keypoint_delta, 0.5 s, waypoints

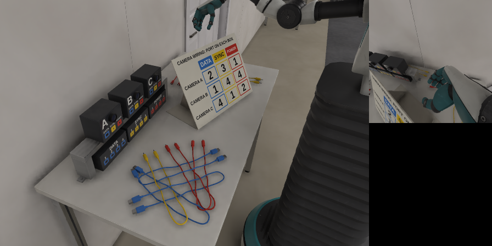R 87 417 1241, -11 80 -59, -90 17 39, 40, tips 15 20 124, 21 74 125, 4 74 125, -12 75 122, -27 77 109. Base. Camera 722, 0 62 79, 100 -1 0

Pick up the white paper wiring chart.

R479488456484451457505491482t500500500i500499500m500500500r500500500l500500500 B500500500
